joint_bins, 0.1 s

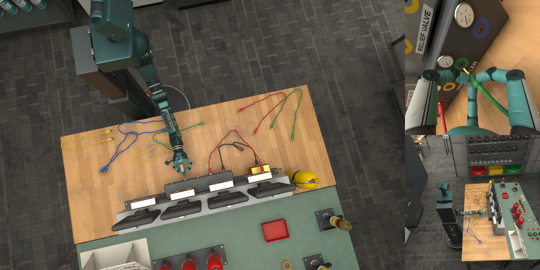R joints 81 10 74 26 19 154, 136 -578 42, 1 -86 -50, 0 50 -86, 15, tips 0 -13 134, 14 8 136, -15 9 136. Torso joints 639. Base. Camera 253 -566 1482, 3 14 -99, 98 -21 0

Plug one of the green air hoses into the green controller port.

128 130 125 126 129 130 0 128 128 128 128 128 128 128 128 128 128 128 128 128
